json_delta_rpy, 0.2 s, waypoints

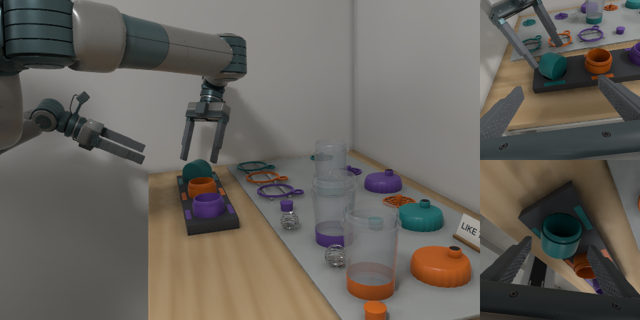R 637 -233 91, -49 9 -87, -19 -98 0, 96. L 528 -104 131, 43 -75 -50, -87 -50 0, 128. Base. Camera -547 -785 427, 91 32 -26, 32 -95 -7

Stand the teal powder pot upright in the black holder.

{"right": {"position": {"x": -0.8, "y": -0.1, "z": -19.2}, "rotation": {"roll": -0.1, "pitch": -0.1, "yaw": 0.1}}, "left": {"position": {"x": -0.2, "y": -0.1, "z": 0.2}, "rotation": {"roll": 0.1, "pitch": -0.1, "yaw": 0.0}}, "base": {"forward": 0.1, "left": 0.0, "turn_left": 0.0}}
